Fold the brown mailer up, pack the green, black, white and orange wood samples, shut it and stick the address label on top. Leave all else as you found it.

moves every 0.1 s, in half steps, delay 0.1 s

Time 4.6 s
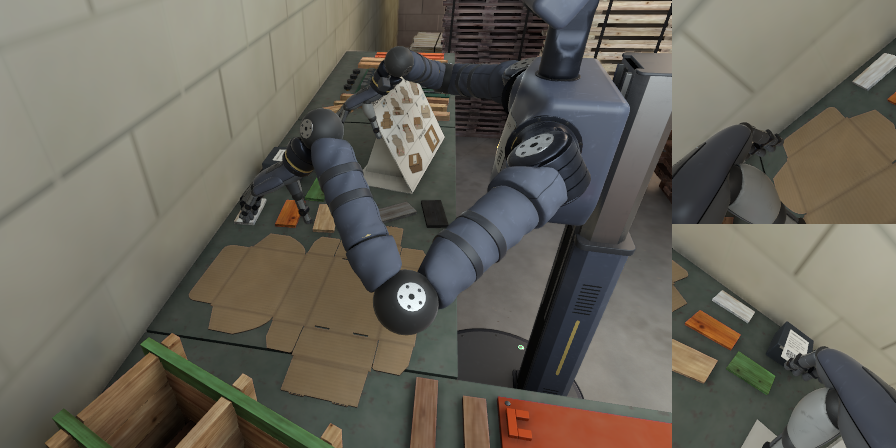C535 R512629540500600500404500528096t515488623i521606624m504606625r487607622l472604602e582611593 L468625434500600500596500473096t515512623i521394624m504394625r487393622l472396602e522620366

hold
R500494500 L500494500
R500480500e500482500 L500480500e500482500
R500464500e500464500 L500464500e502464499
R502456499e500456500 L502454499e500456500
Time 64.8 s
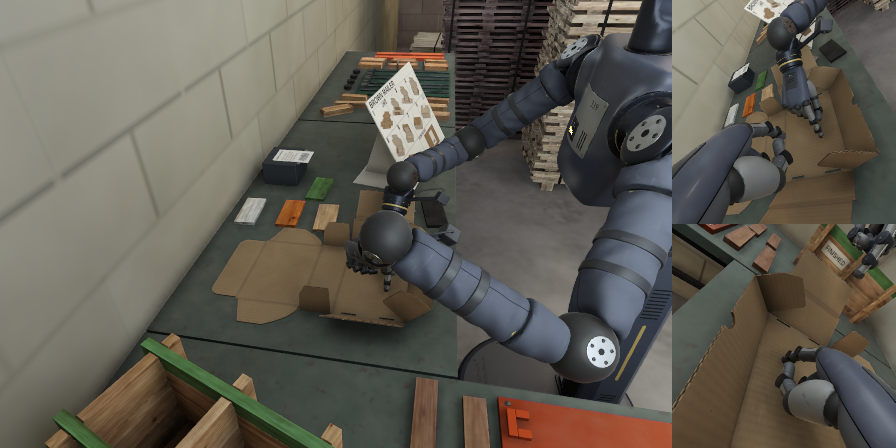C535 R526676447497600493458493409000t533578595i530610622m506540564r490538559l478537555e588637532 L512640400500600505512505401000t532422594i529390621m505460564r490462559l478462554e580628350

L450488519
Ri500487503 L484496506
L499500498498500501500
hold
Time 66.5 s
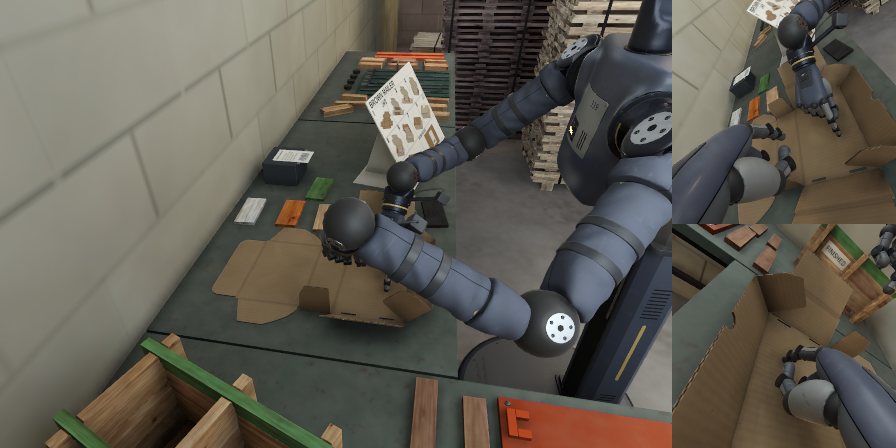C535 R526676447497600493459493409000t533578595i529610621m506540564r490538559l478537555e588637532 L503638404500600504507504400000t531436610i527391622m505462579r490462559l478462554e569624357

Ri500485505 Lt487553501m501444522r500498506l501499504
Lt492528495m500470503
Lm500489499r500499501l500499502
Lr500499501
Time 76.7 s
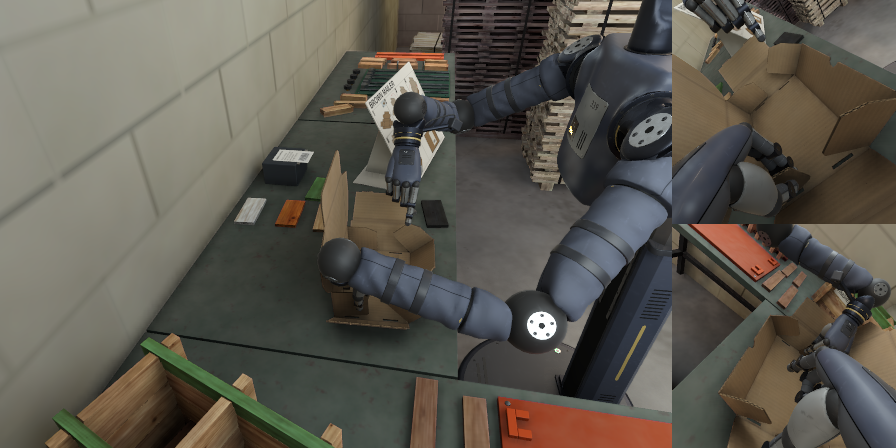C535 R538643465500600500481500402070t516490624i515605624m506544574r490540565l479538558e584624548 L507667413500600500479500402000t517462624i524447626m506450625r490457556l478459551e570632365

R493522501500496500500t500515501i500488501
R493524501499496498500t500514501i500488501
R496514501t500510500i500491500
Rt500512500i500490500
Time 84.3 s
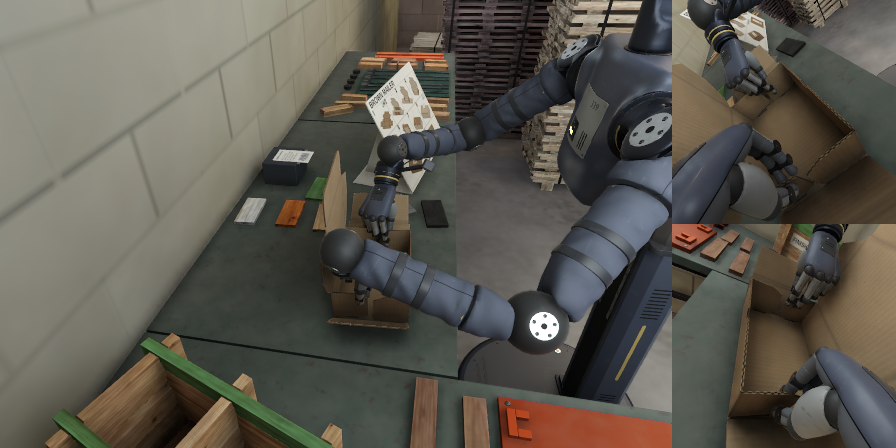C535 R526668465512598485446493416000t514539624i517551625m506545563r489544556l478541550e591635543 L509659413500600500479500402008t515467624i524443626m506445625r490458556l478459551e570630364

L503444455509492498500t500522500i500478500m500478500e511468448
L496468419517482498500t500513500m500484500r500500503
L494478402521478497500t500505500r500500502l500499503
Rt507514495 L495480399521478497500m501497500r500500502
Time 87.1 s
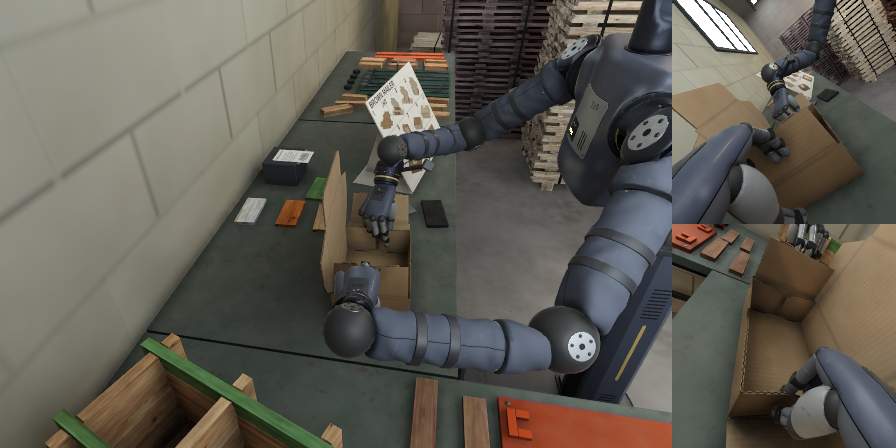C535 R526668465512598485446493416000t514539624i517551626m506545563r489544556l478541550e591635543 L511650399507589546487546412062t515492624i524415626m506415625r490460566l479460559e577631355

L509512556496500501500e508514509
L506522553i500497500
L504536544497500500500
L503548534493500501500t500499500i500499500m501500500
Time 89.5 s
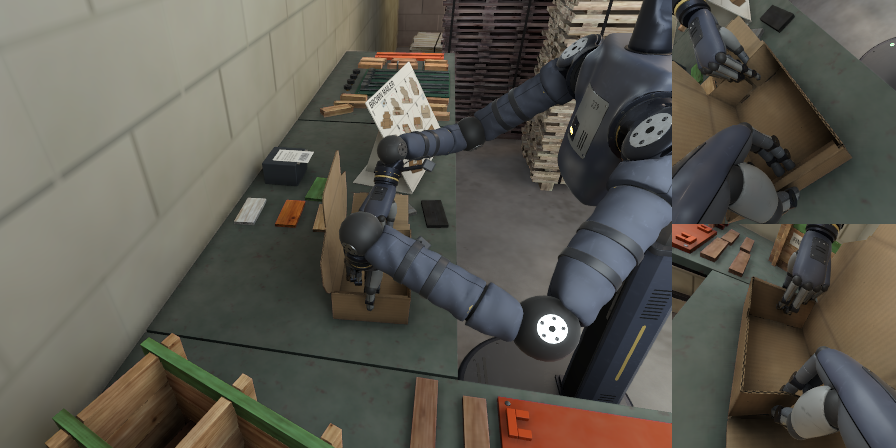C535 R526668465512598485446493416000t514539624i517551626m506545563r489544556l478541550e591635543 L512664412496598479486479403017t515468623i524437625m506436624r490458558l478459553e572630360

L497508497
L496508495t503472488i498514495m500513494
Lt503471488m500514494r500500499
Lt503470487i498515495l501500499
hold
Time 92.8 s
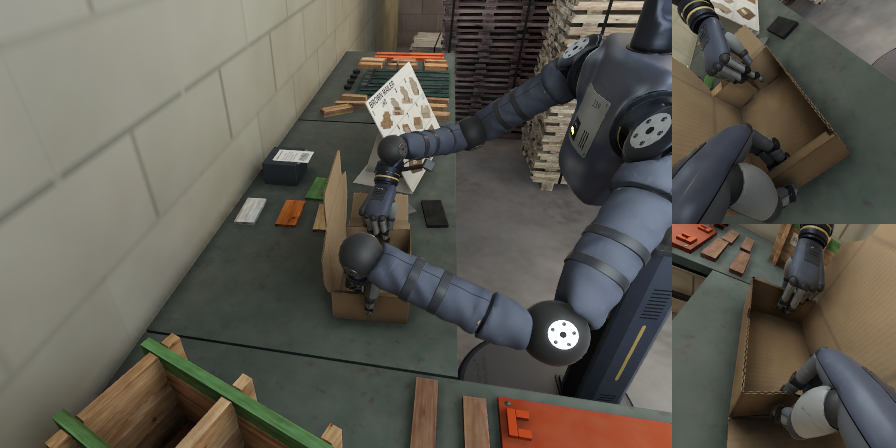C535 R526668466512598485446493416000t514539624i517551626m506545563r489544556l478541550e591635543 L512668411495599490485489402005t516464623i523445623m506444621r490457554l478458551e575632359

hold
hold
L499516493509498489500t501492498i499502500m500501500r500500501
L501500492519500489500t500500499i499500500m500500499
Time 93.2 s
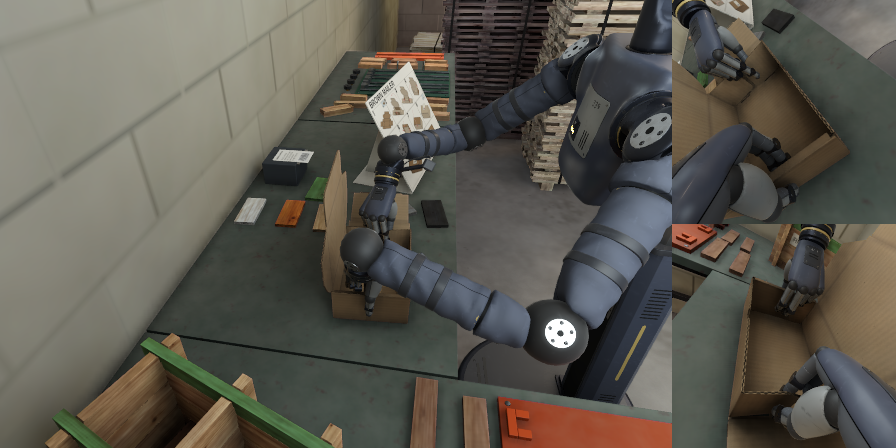C535 R526668465512598485446493416000t514539624i517551626m506545563r489544556l478541550e591635543 L512668411494599486485486402005t516465623i523445623m506445622r490457553l478458551e575632359

L499498490523500490500t500501500i500499500m500499500
L496498490523498493500t500502500i500497500m500497500r500500499
Rt508513495 L496506493515498495500t501502500i500496500m500495501
L499516496t500508500i500490501m500490501r500502502l500501501
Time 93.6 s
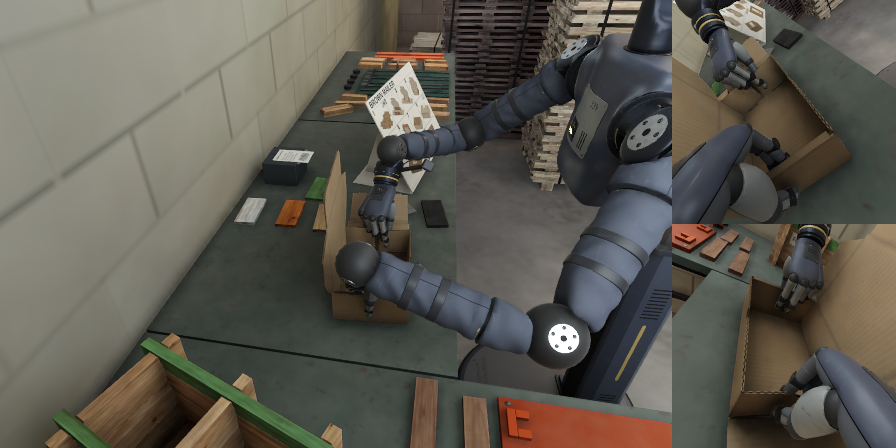C535 R526668465512598485446493416000t514539624i517551626m506545563r489544556l478541550e591635543 L512667411499600500484500401009t515468624i523444623m506444622r490456554l478458551e576633359

L499522496t500511500i501488501m500488502r500502504l500502504
L498526494i501489502m500490503r500503511l500501503
L499534493t500504501m500494502l501501505
L500540494i500497501m500497501r499502516
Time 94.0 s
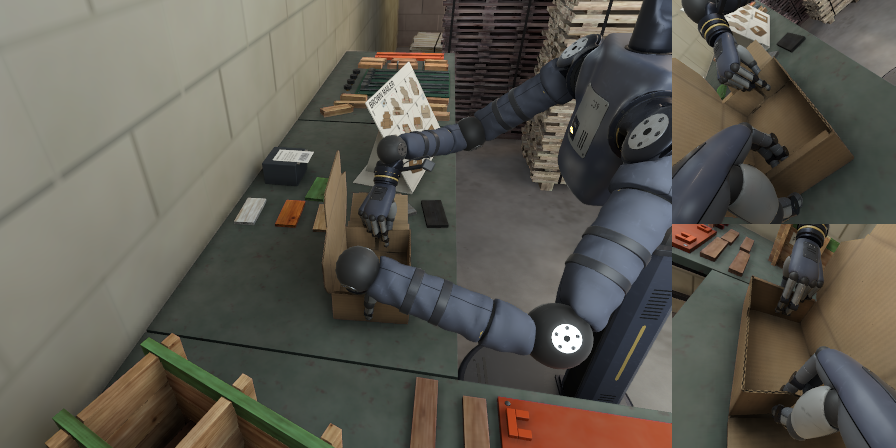C535 R526668466512598485446493416000t514539624i517551626m506545563r489544556l478541550e591635543 L512668411498600503485503401031t515478624i523431625m506431624r490458554l478460554e577633359

L500542494i500498500m500498500r499501516l500500503
Lr499500517l500500502
Lr499498517
Ll501500501
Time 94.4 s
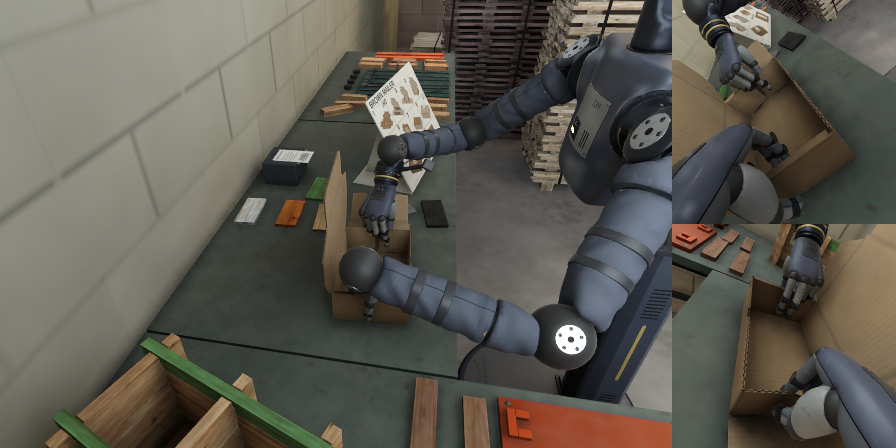C535 R526668466512598485446493416000t514539624i517552626m506545563r489544556l478542551e591635543 L512667411495600504485503401036t515479625i523428625m506428625r490461558l478460558e577633358

Lr500497516l501500501
Lr500496517
Rt506509497i501491496 Lr500496517
Rt502503499i500497499 L500534497r499495518
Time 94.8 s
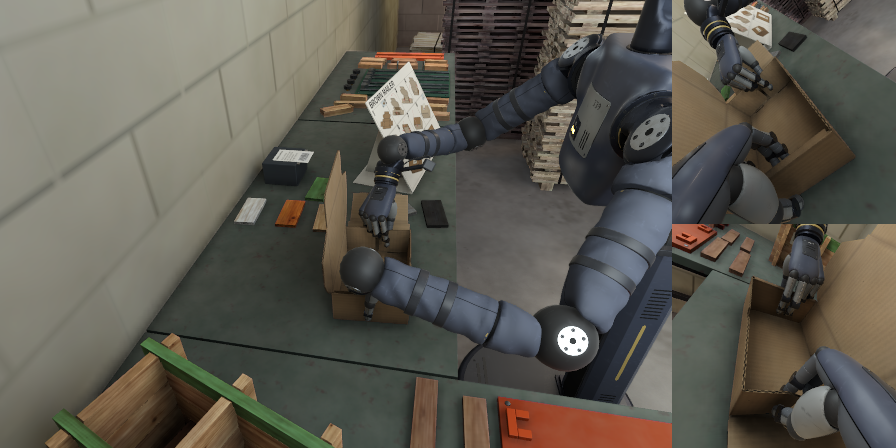C535 R526668466512598485446493416000t514539624i517552626m506545563r489544556l478542550e591635543 L512667411495600504485504401036t515479625i523428625m506428625r490461561l478461559e578633358

R497508497t500499500i500501500 L502522499r499495518
R499508498t500498500i500502500 L500522500r499495516
R498502501t501497500i500503500
R498470501t501496500i500504500
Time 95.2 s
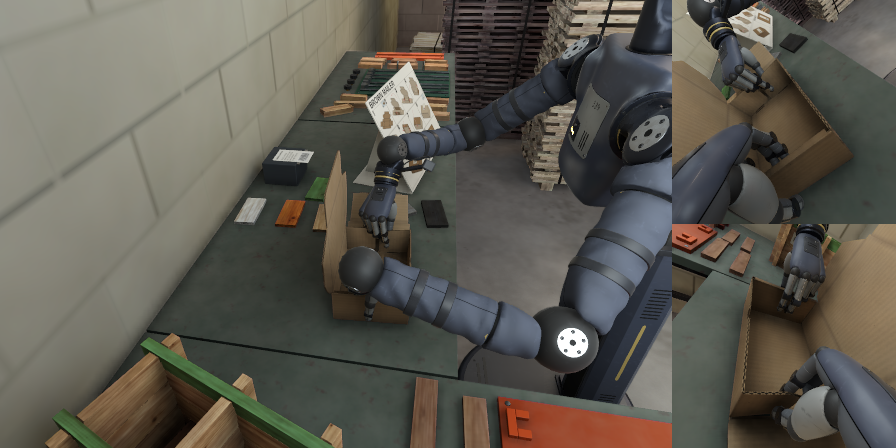C535 R526668465512598485446494416000t513538624i517553626m506545563r489544556l478541550e591635543 L512666410496600504486504401036t515479625i523428625m506428625r490461567l479461559e577633357

R497432500t502487500i499514499m500499505r500498503l501498503
R494414500t501480501i498521500m500499504r501496504l501498505
R494422500t501474501i499526500m500499507r500499504l500499504 Lr500496511
R496454501i499520500m500500504r501498504l500501504
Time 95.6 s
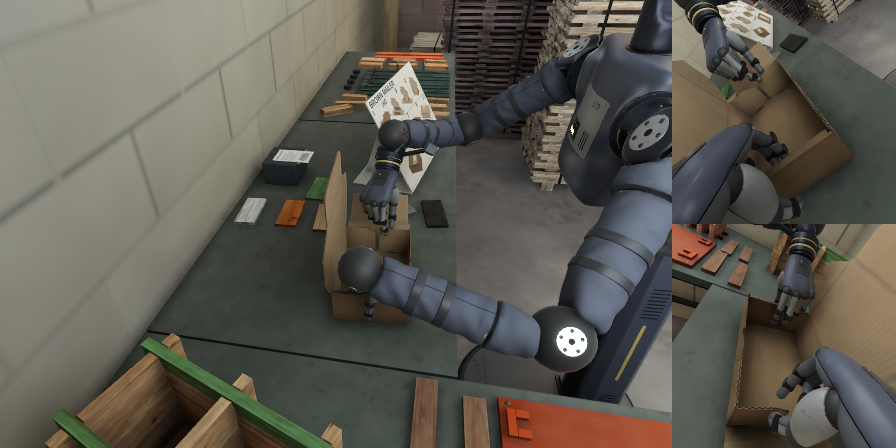C535 R527655465512598485446494416014t514526624i516566625m506544566r490542558l478540553e588631545 L512666410497600504486504401036t515479625i523428625m506428625r490461568l479461559e577633357

R496488501t500490500m500500506r500498503l501500504 Lr500496510
Rm500500505r500498504l501499504
Ri500501500r500500502 Lr499497509
Rr500500502
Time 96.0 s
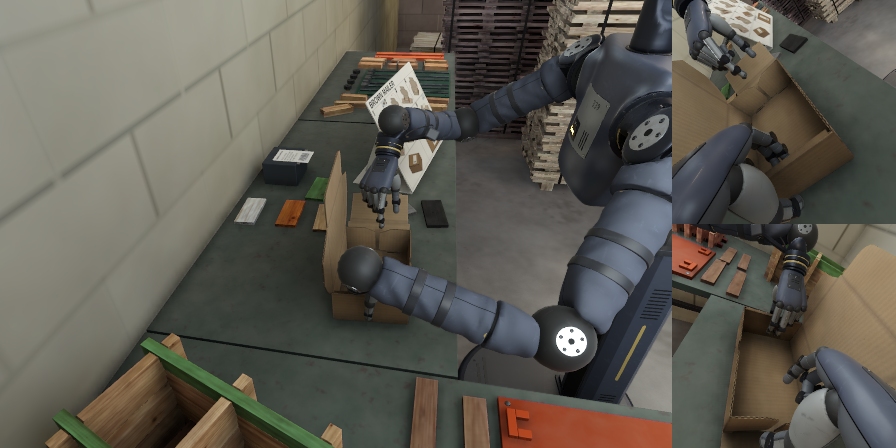C535 R527649465513598485446494416042t515508625i515585625m506544573r490539563l479539558e586629545 L512666410497600504486504401036t515479625i523428625m506428625r491460568l479461559e577633358

Rr500501501 Lr499497508
R493504501r500501501
R492504499r500501501 Lr499497507
Lr499498507
hold
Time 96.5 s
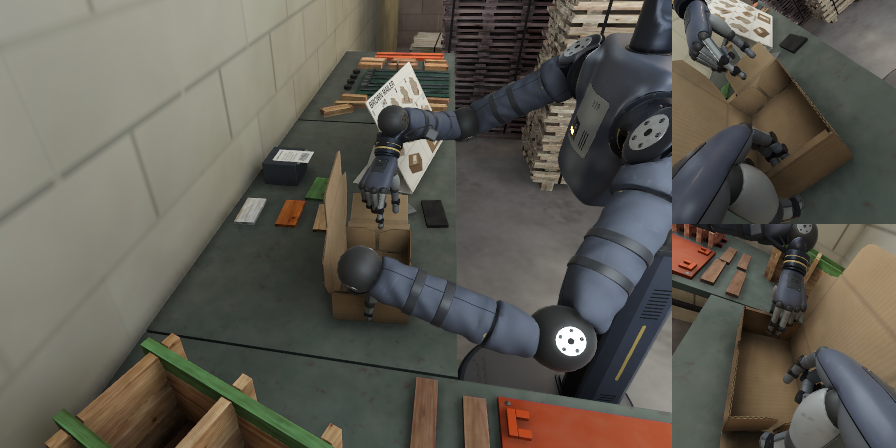C535 R526649465513598485446494416042t515508625i515586625m506544574r490540565l479539559e586629545 L512666410497600504486503401036t515479625i523428625m506428625r491460567l479461559e577633358

Lr499498507
Lr499498507
Ri500501500m500500501
Rt500495501i502506501m499501512 Lr499499507
R496504501t500488500i505513500m498514534
Rt501483499i506517499m499537546 Lr500499506
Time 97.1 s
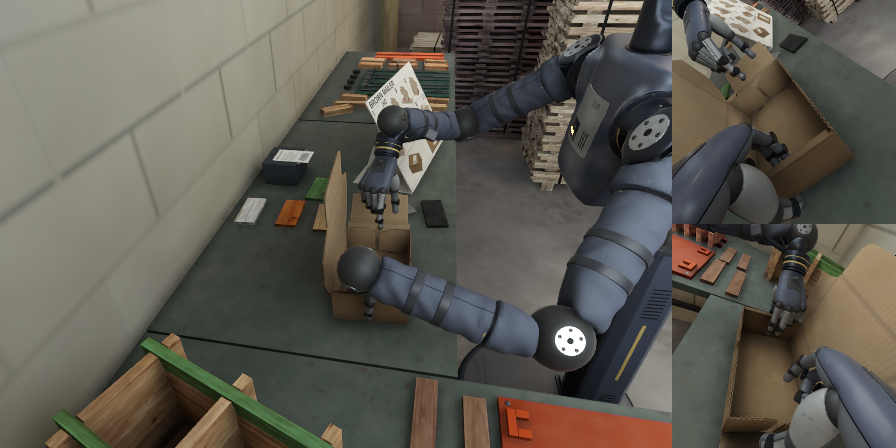C535 R526649465513598485446494416047t514505625i516590626m506544582r490540566l479539559e586629545 L512666410497600504485504401036t515479625i523428625m506428625r489460566l479461559e577633358

Rt501485498i506511499m501557537
Ri505507498m502544517
Ri503503499m502526502
Rm501512499
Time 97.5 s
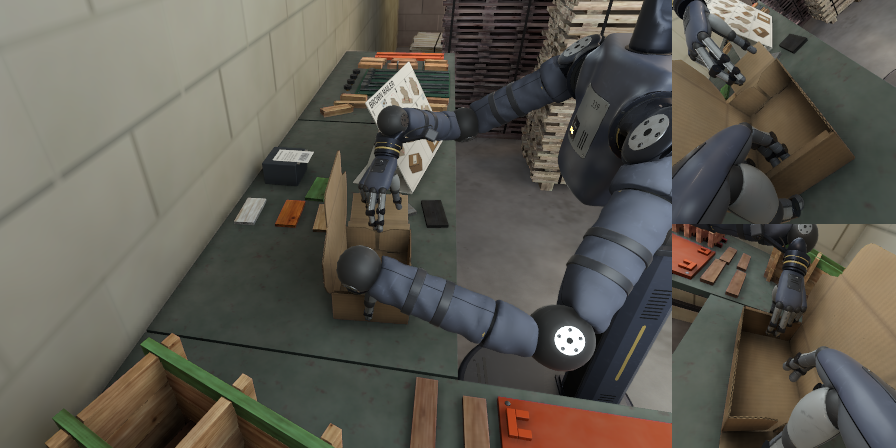C535 R526649465513598485446494416096t515488623i523604625m506597626r490540566l479539559e586629545 L512666411497600504485503401036t515479625i523428625m506428625r490460565l479461559e577633358

Rm500507500
R499500514498498501500t499511501i500489501m500491500
R512494551495496510500t499516501i500484501m500488500
R524488583493494517500t500515501i500486501m500488500
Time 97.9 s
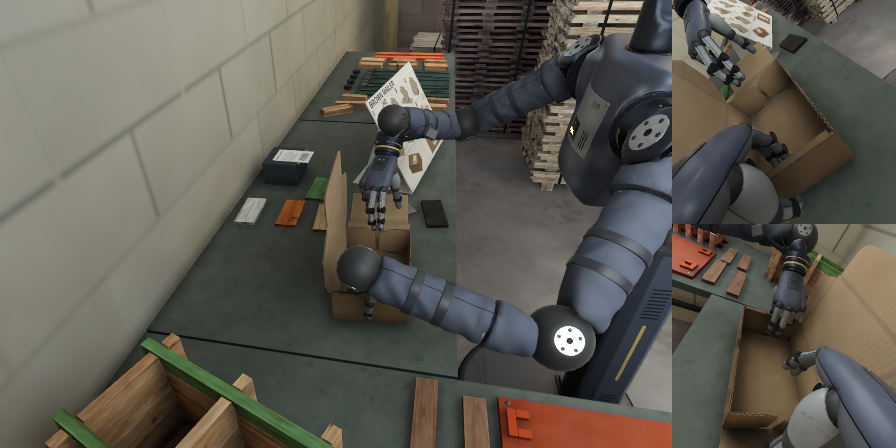C535 R527648468511598484447492415091t515494624i524599625m507599625r490540566l479539559e587629546 L512666411497600504485504401036t515479625i523428625m506428625r490460565l479461559e577633358

R527484593492494518500t500508500m500493500 Lr500499507
R526486591492492518500t500505500i500497500m500495500
R523490591492492518500i500499500m500498500
R520494594490492516500 Lr500499507
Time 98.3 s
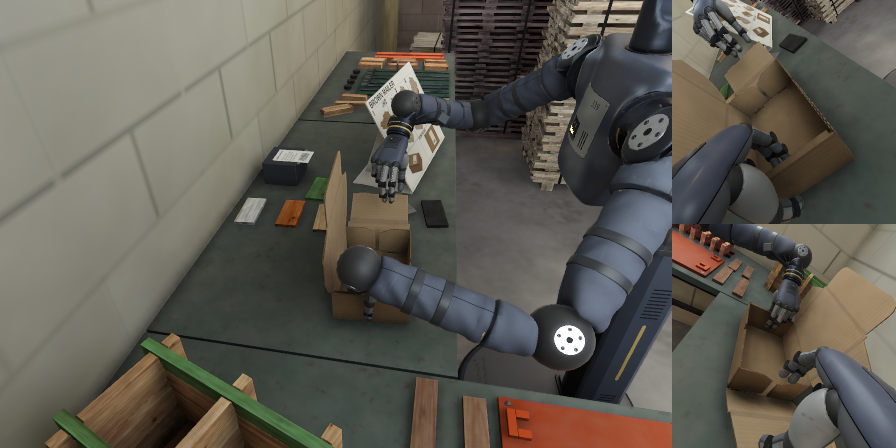C535 R533645488498598478454479414068t515506624i524589625m506590625r490540566l479539559e601629562 L512666411497600504485503401036t515479625i523428625m506428625r490460565l479461559e577633358

R516500595492492515500t500507500i500498500m500497500r500500499l500500499
R510512589493494514500t500501500i499500500m500499500r500500501l500500501
R505528570t500505500i500497500m500497500r499500500l501500500
R501540547t500498500m500498500r500500501l500500501e532496515
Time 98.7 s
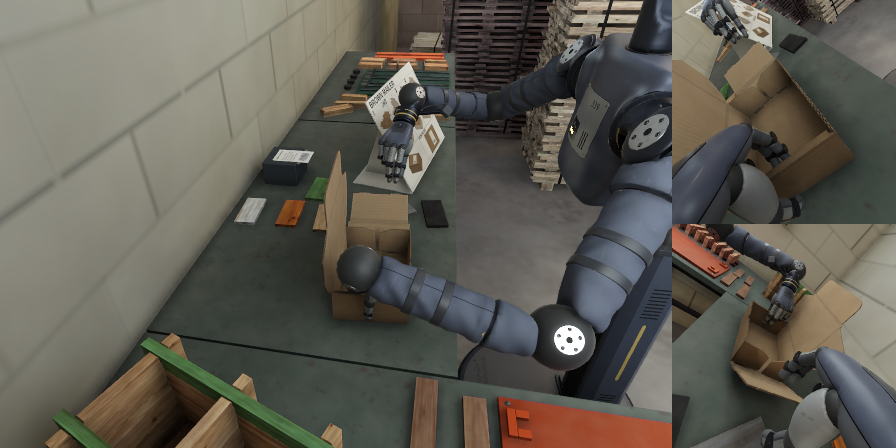C535 R537645508487595472461469413063t515510624i523588625m506588625r490540566l479539559e617628573 L512666411497600504485503401036t515479625i523428625m506428625r490460565l479460559e577633358

R498552523
R496556501
R493548482
R492534475
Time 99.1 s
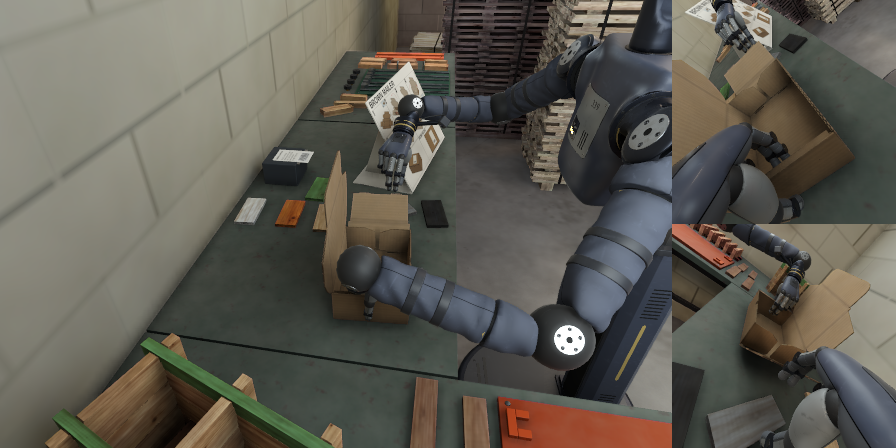C535 R537656512488595472461469413062t515509624i524586625m506586625r490540566l478539560e622629574 L512666411497600504485503401036t515479625i523428625m506428625r490460565l479460559e577633358

R494518484
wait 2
L500524500499500493500
hold
R497502500500500500500
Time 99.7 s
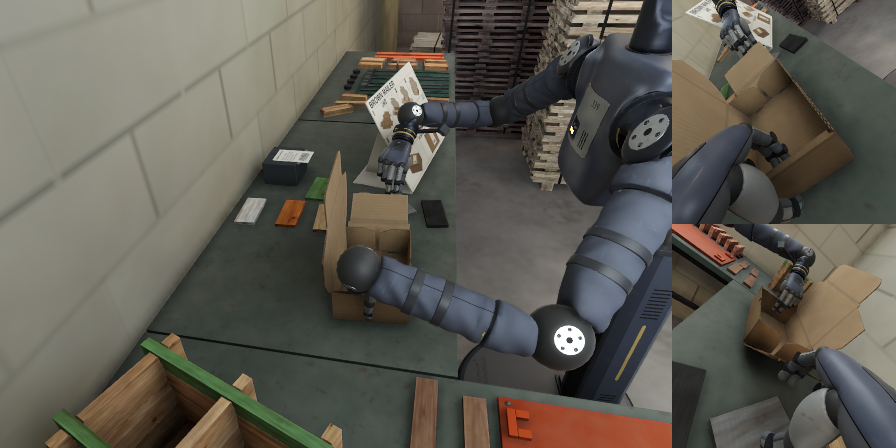C535 R537659509488595472461469413063t515509624i524586625m506586625r490540566l478539560e621631572 L512666411498600504485504401036t515479625i523428625m506428625r490460565l479460559e577633358

R497500500
hold
Lr500498508
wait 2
R488496471496492501500
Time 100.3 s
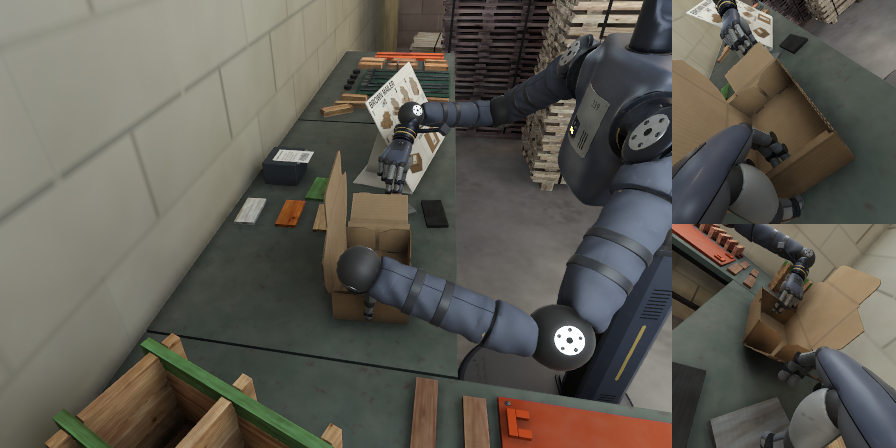C535 R537659509488595472461469413063t515509624i524586625m506586625r490540566l478539560e622631572 L512666411498600504485504401036t515479625i523428625m506428625r491460565l479460559e577633358

R477488443491484502500
R468484430490482501500 Lr499499508
R462488425492482499500i500505500
R455490423493480501500m500503501 L499524496
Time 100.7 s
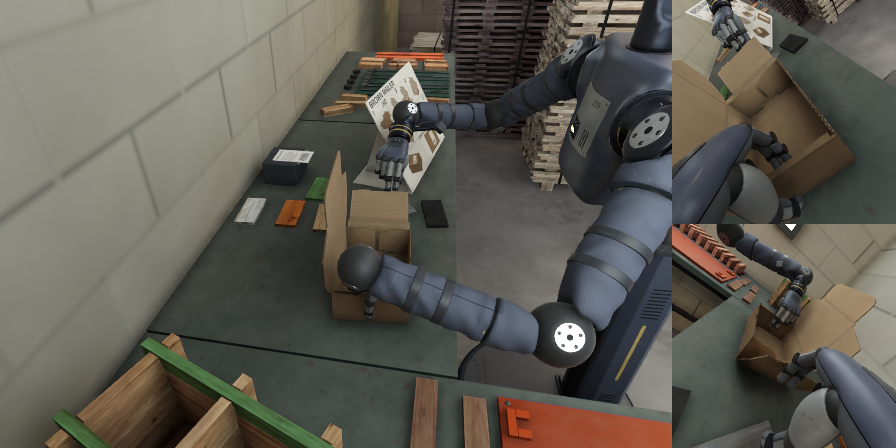C535 R534654501488592464470462413060t515508624i524584626m507584625r490540566l478539560e615633567 L512666411498600504485503401036t515479625i523428625m506428625r491460565l479461559e577633358

R454482431491482502500 Lr499498508
R458488436491482502500
R459494435491484502500i500499500m499501500
R469500434496492501500 Lr500499507
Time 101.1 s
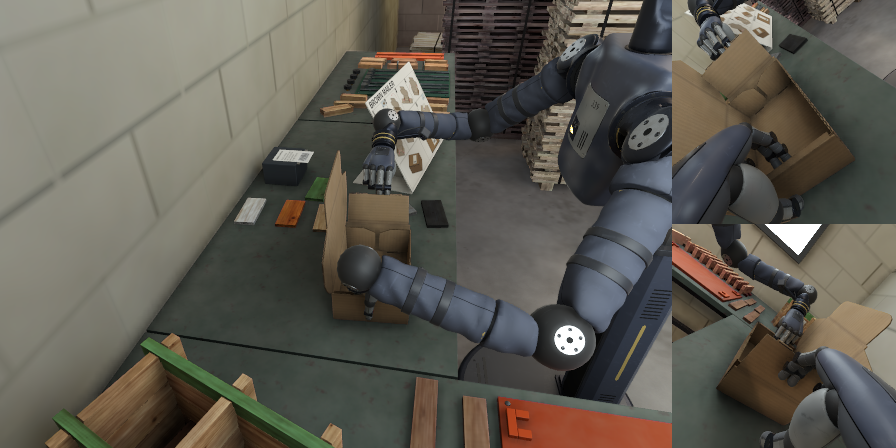C535 R525651484492590456483456412063t515508624i524586626m507586626r490540566l478539560e600635555 L512666411497600504485503401036t515479625i523428625m506428625r490460566l479460559e577633358

R481504438503498500500
R486512444
R488522447504500499500i500502500
R491538455506500498500
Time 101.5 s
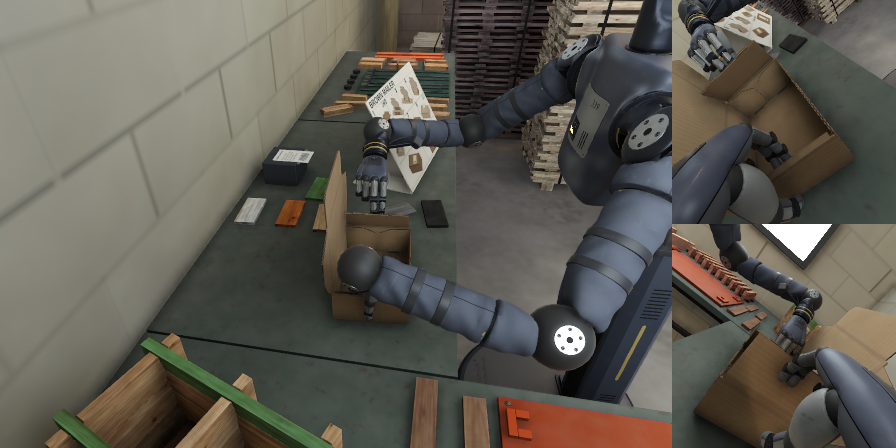C535 R521651471494589455487455412061t515508624i524583625m506585625r490540566l478539560e593635546 L512666411497600504485503401036t515479625i523428625m506428625r490460566l479461559e577633358

R491548465507500499500i500501500m501501500
R493546477519500497500t500506500i500496500m501498500r500500499l501500499
R495534488530500495500t501513499i500492499m500493499r500500497l501500497 Lr500499506
R495524494533500495500t502525497i499487499m500488498e472472501
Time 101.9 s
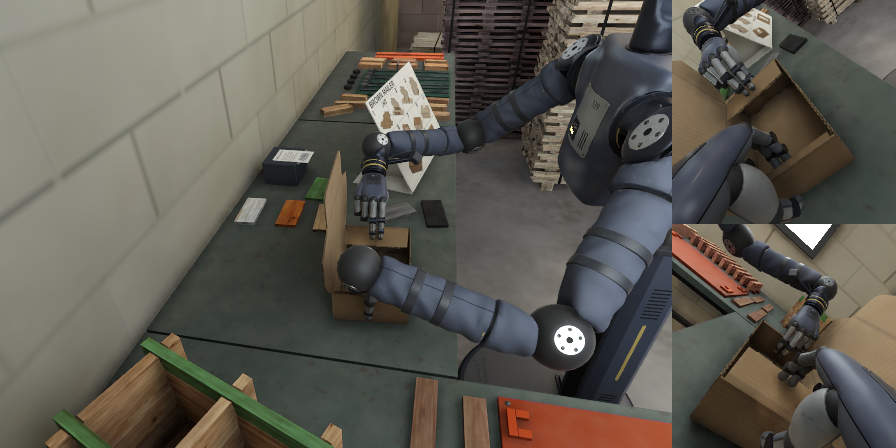C535 R520659464495593463487462408061t515509624i524584625m506585625r490540566l479539560e590635541 L512666411498600504485503401036t515479625i523428625m506428625r490460566l479461559e577633358

R495518497533500495500t502526495i499485498m500486497r500500497l501500497
R496512501533502495500t501513498i499492499m500493499r500500497l501500497
R497510500532500494500t500513497i500491499m500492499r500500497
R496508493534500494500t500511498i500492499m500494500r500500497l500500498
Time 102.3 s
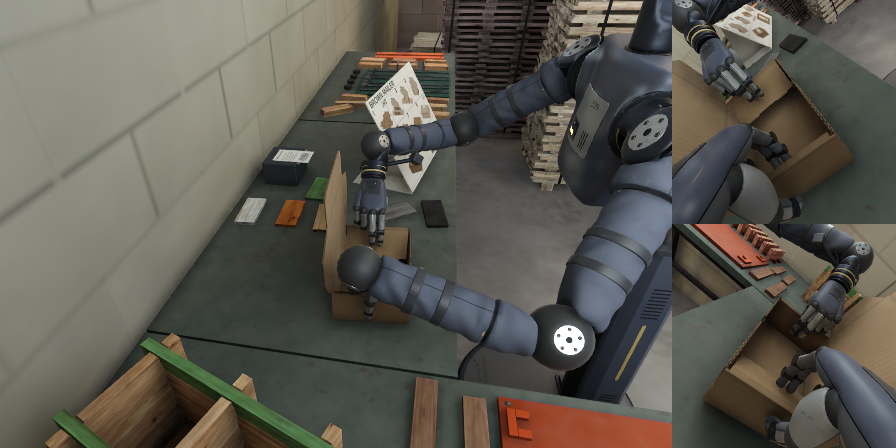C535 R520663464498599487486487402033t516525623i523573624m506574623r490540562l479539556e584629540 L512666411498600504485503401036t515479625i523428625m506428625r490460565l479461559e577633358

R496508490534500494500t500514496i500489498m500491499r500501498l500501499
R495508491533500495500t501516496i499490498m500492499l500501499
R495512491530500495500t501519495i499491499m500492499l500501499
R495510494519500497500t501520494i499492499r499501499
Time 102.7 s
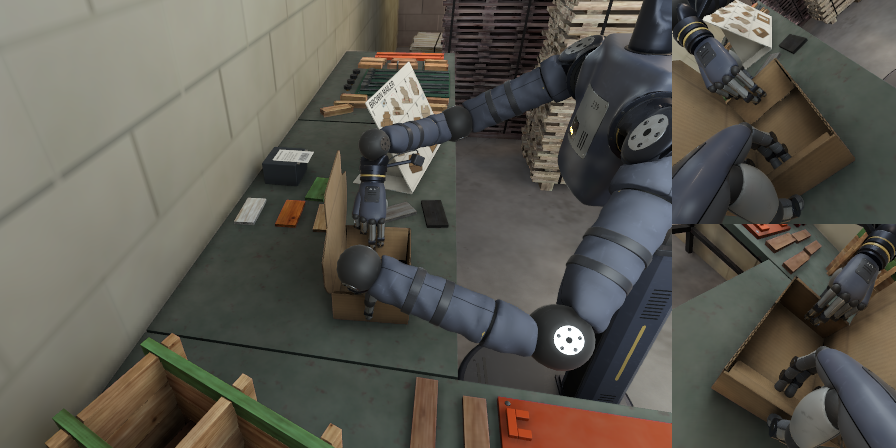C535 R520664465502599513486513402024t516528623i523566624m506567623r491540559l479540554e577623535 L512666411498600504485503401036t515479625i523428625m506428625r490460565l479461559e577633358

R496508495t501522493i499493499m500494499l500501499
R497506497t501523492i499492498m499494498r499501499 Lr499500507
R497506497t502524492i499491497m499493498r500501499
R496506498t502525491i499490497m500491497
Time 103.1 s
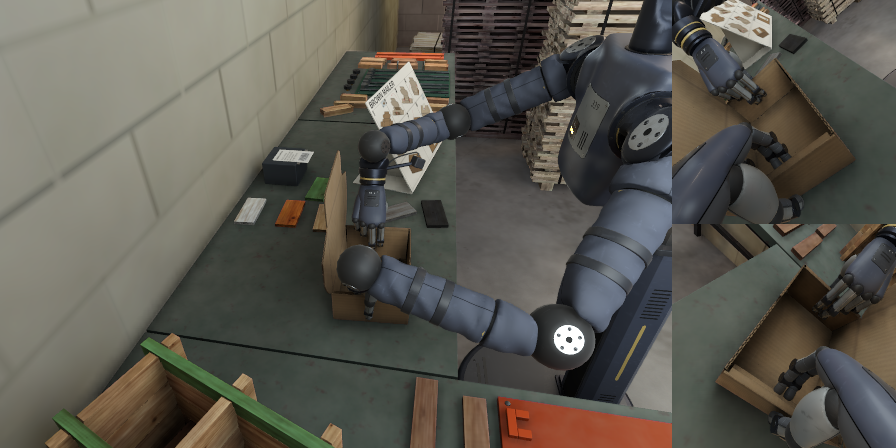C535 R520665465503598521486521403018t516531622i523563624m506564623r490541559l479541553e575621532 L512666411498600504485503401036t515479625i523428625m506428625r490460565l479461559e577633358

Rt502526490i499489497m500490497
R496508501t502527489i499488496m500489496
Rt502528489i499487496m499488496r500501499l500500499
R497508503t503529488 Lr500499507
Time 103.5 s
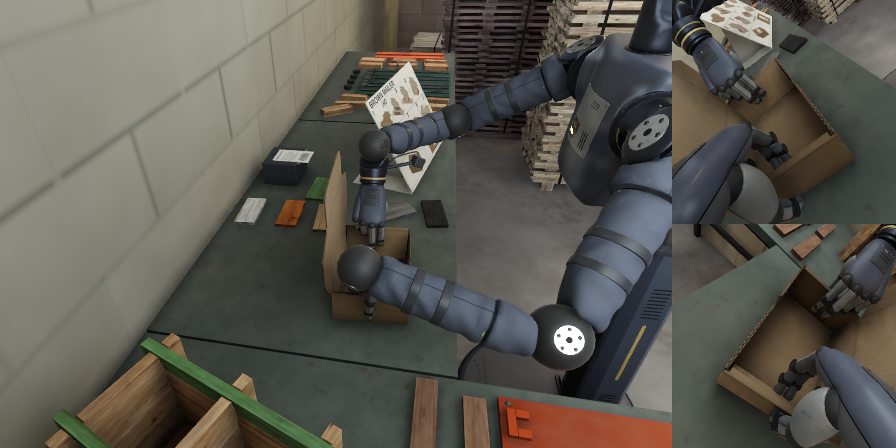C535 R520665465502598521486521403017t515532623i523563624m506564624r490542558l479541553e575621533 L512666411498600504485503401036t515479625i523428625m506428625r489461565l478461559e577633358

Ri498486495m499487495
Rt503530487 Lr501499507
R497508503
Rt503532486i498485495m500486494r499500499l500501499
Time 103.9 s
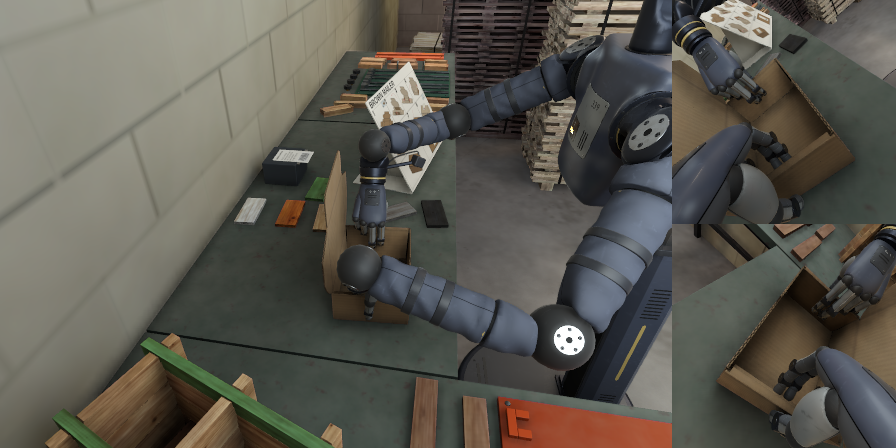C535 R520664466502598520486521403016t515532623i523563625m506564624r490543557l478541552e575621533 L512666411498600504485503401036t515479625i523428625m506428625r490460566l479461559e577633358

hold
Lr499499506
hold
hold
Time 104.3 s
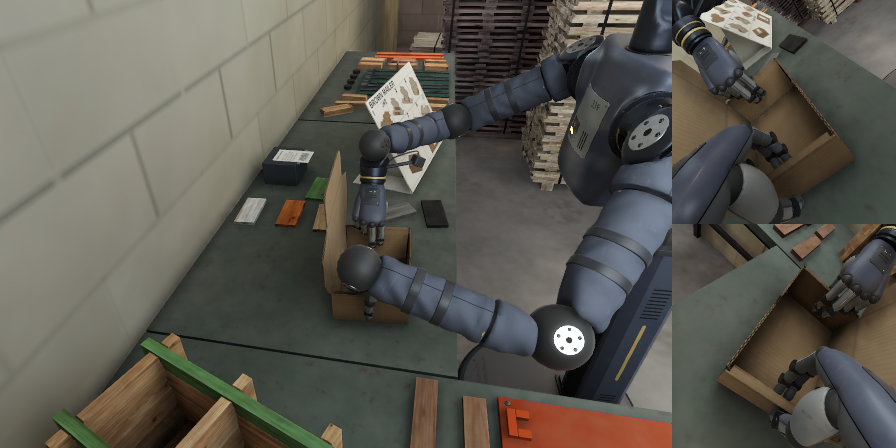C535 R520664466502598520486521403015t515533623i523562625m506564624r489543556l478542551e575621533 L512666411498600504485503401036t515479625i523428625m506428625r490460565l479460559e577633358

R497508503492500499500
R497508505480500501500
R497508505474498504500
R497508505473498502500t503528487i499485494m499487494r500501499
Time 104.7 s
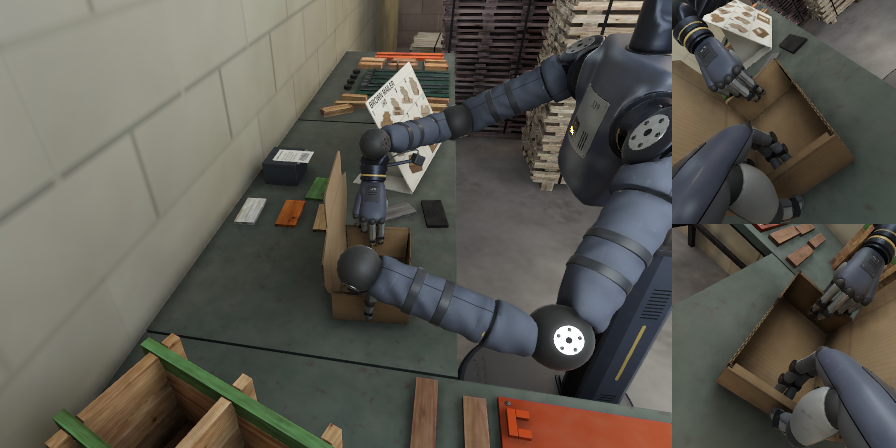C535 R520664467501599511485511402011t515536622i523562625m506562624r489543556l478542551e578623536 L512666411498600504485503401036t515479625i523428625m506428625r490460565l479461559e577633358

R497508503473500502500
R497508500471500504500t502522489i498486494
R496506498471500504500t502524489i497484494m499487495
R496506498476500502500 Lr500499507
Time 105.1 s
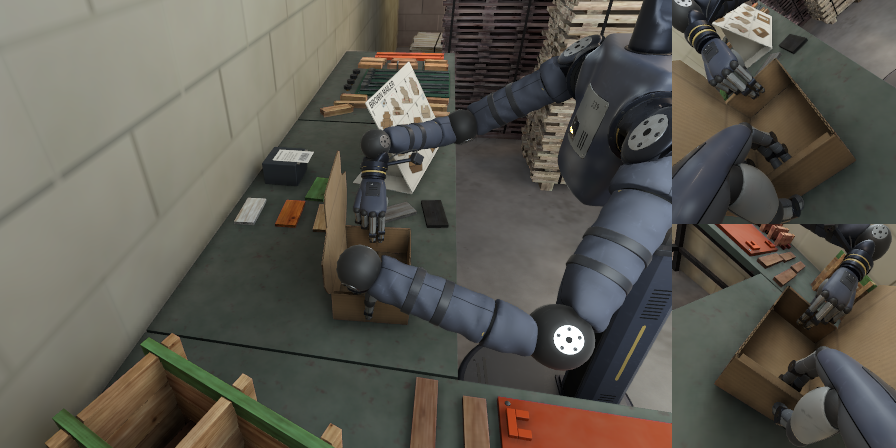C535 R520665468498600491486491401003t515541620i523559624m506559623r490543556l478542551e583628541 L512666411498600504485503401036t515479625i523428625m506428625r490460565l479461559e577633358

R497506497479500503500
R496506498479500503500
R495506497486500502500
Rt503522490i498483493m501486493
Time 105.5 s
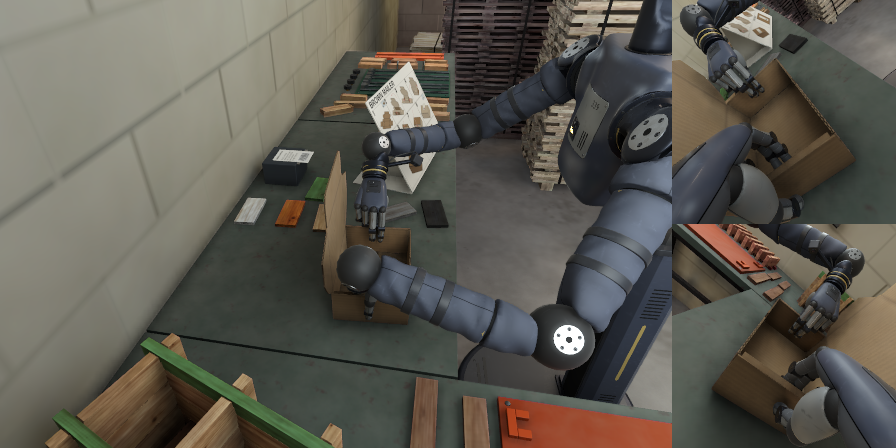C535 R521665468496597476486476404003t515541620i522559625m505559624r490543556l478542551e588633543 L512666411498600504485503401036t515479625i523428625m506428625r490460565l479461559e577633358

R495506494
hold
Rt502520491
R496510493506500498500t501516494i499486494m498489494
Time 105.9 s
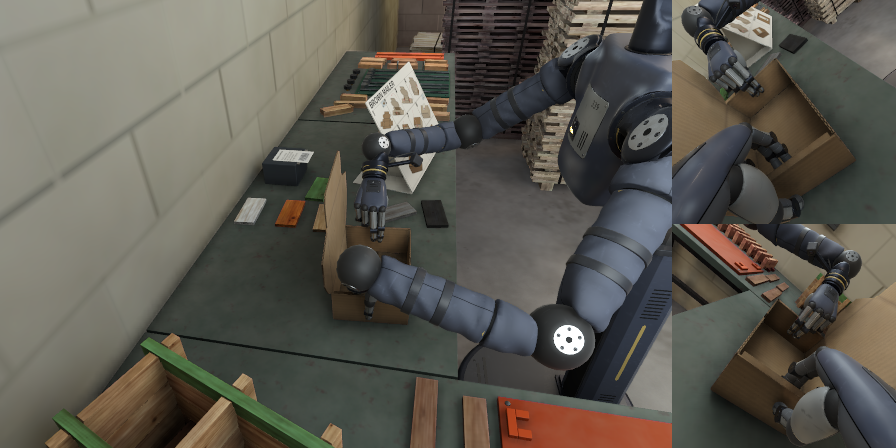C535 R520665468496597475486475404003t515541621i522559625m507559624r490543556l478542551e589633543 L512666411498600504485503401036t515479625i523428625m506428625r490460565l479461559e577633358

R496514493516500497500t501513495i499487494m498490494
R495520491520500496500t501512496i499489495m499491495
R495528491522500495500t500511497i498490496m500492496
R496532493522500495500i498492497m500494497 Lr499500507
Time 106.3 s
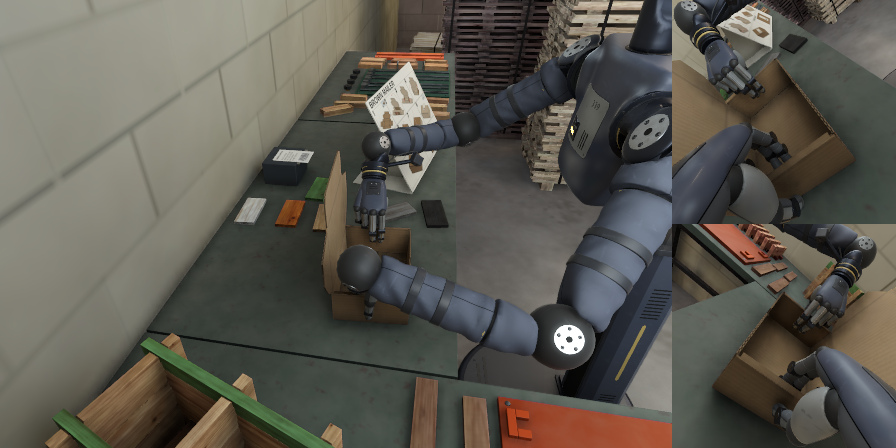C535 R520665467498599487485487402004t515539622i524557624m506558623r490543556l478542551e586631542 L512666411498600504485503401036t515479625i523428625m506428625r490460565l479461559e577633358

R496536495520500496500t501512496i499493498
R497538497517500496500t503516494i499495498m500496499
R497542500515500495500m500497499
R497544500516500494500
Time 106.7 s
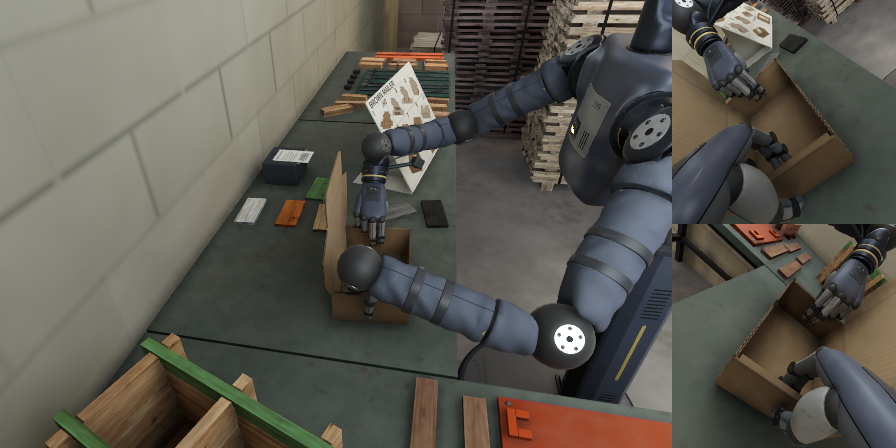C535 R520667467498600500485500401005t515536623i523556623m506556622r490543554l478542551e582628539 L512666411498600504485503401036t515479625i523428625m506428625r489461566l479461559e577633358

R499544498515500493500t502516494
R499544498513500491500i499496499 Lr501499506
R497542500513500491500t502516494m499498500
R498540501509500492500
